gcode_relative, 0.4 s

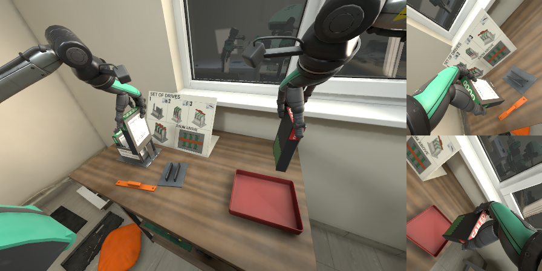R 497 -48 329, -4 -23 -97, 97 22 -9, 89, tips 15 -1 126, 21 96 125, 4 110 125, -13 108 122, -28 101 104. L 432 411 304, -10 22 -97, -99 -1 10, 82, tips 15 1 126, 22 -82 126, 3 -110 124, -13 -107 121, -28 -93 108. Base. Head 22 28. Camera 159 34 512, 73 33 -60, 37 -93 -6

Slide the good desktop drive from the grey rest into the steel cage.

T1 G91 G1 X0.0 Y0.0 Z0.0 A0.0 B0.0 C0.0 S74.3
T2 G91 G1 X31.9 Y85.1 Z18.8 A-0.1 B-0.4 C-2.6 S67.3
